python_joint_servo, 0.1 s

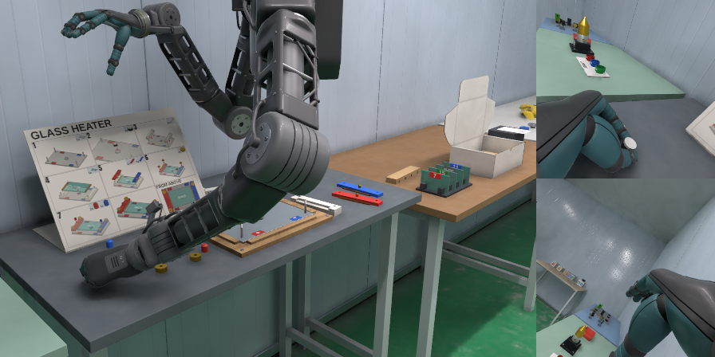R joints 10 6 -27 141 28 -64 -6, 419 41 449, 46 54 -70, 44 54 71, 96, tips 15 -12 123, 21 106 124, 4 106 125, -13 107 122. L joints 1 55 -58 102 -55 -28 169, 417 206 13, 37 -68 -64, -88 -47 0, 6, tips 16 -32 124, 15 -61 125, 7 -45 63, -11 -43 56. Torso joints 526. Base. Camera 135 1221 546, -7 -95 -31, -100 7 0
right.servo_j([0.178, 0.108, -0.476, 2.466, 0.484, -1.122, -0.102])
right.gripper.move(0.096)
right.move_thumb(0.015, -0.012, 0.123)
right.move_index(0.021, 0.106, 0.124)
right.move_middle(0.004, 0.106, 0.125)
right.move_ring(-0.013, 0.107, 0.122)
left.servo_j([0.013, 0.961, -1.006, 1.772, -0.960, -0.487, 2.948])
left.gripper.move(0.006)
left.move_thumb(0.016, -0.032, 0.124)
left.move_index(0.015, -0.061, 0.125)
left.move_middle(0.007, -0.045, 0.063)
left.move_ring(-0.011, -0.043, 0.056)
torso.move(0.526)
base.move(0.000, 0.000, 0.000)

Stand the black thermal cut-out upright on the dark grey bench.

left.servo_j([0.014, 0.959, -1.007, 1.771, -0.959, -0.487, 2.947])
left.gripper.move(0.000)
left.move_thumb(0.016, -0.038, 0.122)
left.move_index(0.016, -0.055, 0.123)
